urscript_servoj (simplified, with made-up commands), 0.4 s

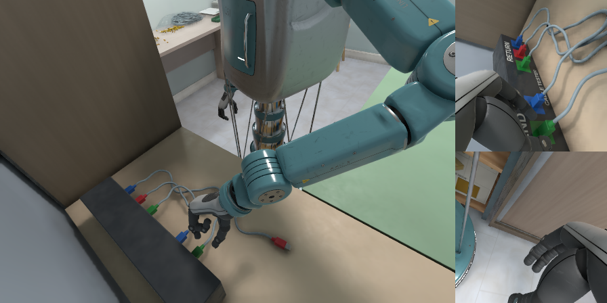R joints -43 13 -4 89 3 -21 11, 52 -281 615, -29 0 -96, 96 0 -29, 43, tips 15 18 124, 21 76 125, 4 76 125. L joints 7 71 -30 100 73 -25 -48, 440 412 871, 33 24 -91, -59 81 0, 16, tips 16 -26 124, 15 -69 125, 7 -44 67. Torso joints 381. Base. Camera 452 642 1339, -25 -66 -70, -89 44 -10
right: servoj([-0.7572, 0.2299, -0.0708, 1.5582, 0.0509, -0.3683, 0.1910])
right: rq_move(142)
right: set_thumb([0.015, 0.018, 0.124])
right: set_index([0.021, 0.076, 0.125])
right: set_middle([0.004, 0.076, 0.125])
left: servoj([0.1277, 1.2369, -0.5288, 1.7381, 1.2818, -0.4444, -0.8427])
left: rq_move(212)
left: set_thumb([0.016, -0.026, 0.124])
left: set_index([0.015, -0.069, 0.125])
left: set_middle([0.007, -0.044, 0.067])
set_torso([0.381])
set_base([0.000, 0.000, 0.0000])

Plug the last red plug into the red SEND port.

right: set_middle([0.004, 0.075, 0.125])
left: servoj([-0.2704, 1.2523, -0.1878, 1.9815, 0.5984, -0.5353, 0.0003])
left: rq_move(210)
left: set_thumb([0.016, -0.025, 0.124])
left: set_middle([0.006, -0.044, 0.072])
